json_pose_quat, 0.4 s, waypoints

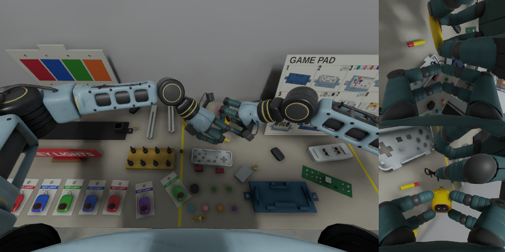R 438 -113 878, 29 64 -71, 30 64 71, 22, tips 18 -19 107, 19 19 107, -19 18 106, -19 -19 107. L 372 -97 869, -26 -66 -70, -49 -54 69, 0, tips 19 6 109, 19 -8 109, -19 -6 109, -19 7 109. Base. Head 0 56. Camera 124 -1 1318, 56 0 -83, 0 -100 0
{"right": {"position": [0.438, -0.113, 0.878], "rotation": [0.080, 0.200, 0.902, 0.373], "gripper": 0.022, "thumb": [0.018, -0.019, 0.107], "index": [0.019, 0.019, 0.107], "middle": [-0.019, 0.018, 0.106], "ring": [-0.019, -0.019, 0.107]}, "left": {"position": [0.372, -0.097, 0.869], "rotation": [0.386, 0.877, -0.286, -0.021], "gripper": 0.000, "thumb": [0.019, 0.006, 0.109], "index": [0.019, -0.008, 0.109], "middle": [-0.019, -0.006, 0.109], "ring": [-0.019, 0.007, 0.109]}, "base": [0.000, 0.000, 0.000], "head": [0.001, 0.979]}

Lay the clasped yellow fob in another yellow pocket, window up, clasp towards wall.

{"right": {"gripper": 0.008, "thumb": [0.018, -0.011, 0.101], "index": [0.019, 0.005, 0.097], "middle": [-0.019, 0.005, 0.097], "ring": [-0.019, -0.004, 0.096]}, "left": {"position": [0.373, -0.094, 0.873], "rotation": [0.382, 0.872, -0.300, -0.057], "thumb": [0.019, 0.005, 0.107], "index": [0.019, -0.005, 0.107], "middle": [-0.019, -0.003, 0.107], "ring": [-0.019, 0.003, 0.106]}, "head": [-0.001, 0.977]}
